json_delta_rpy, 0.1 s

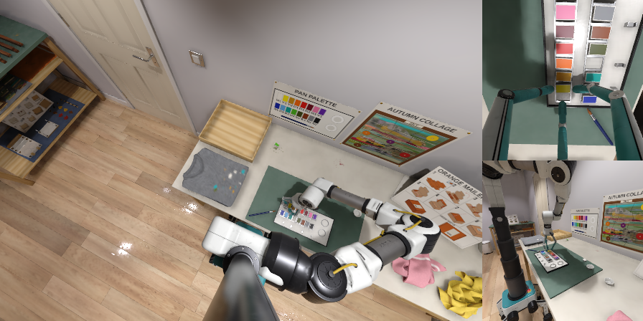R 310 -155 844, 0 14 -99, -87 50 7, 33, tips 0 -25 200, 23 15 200, -14 8 197. Base. Camera 25 13 2038, 33 15 -93, 40 -92 0

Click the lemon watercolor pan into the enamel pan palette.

{"arm": {"position": {"x": -0.1, "y": -0.7, "z": -1.3}, "grip": 0.09, "thumb": {"thumb_x": 0.0, "thumb_y": 4.9, "thumb_z": 0.0}, "index": {"index_x": -3.5, "index_y": -2.6, "index_z": 0.0}, "middle": {"middle_x": 3.6, "middle_y": -2.0, "middle_z": 0.2}}}
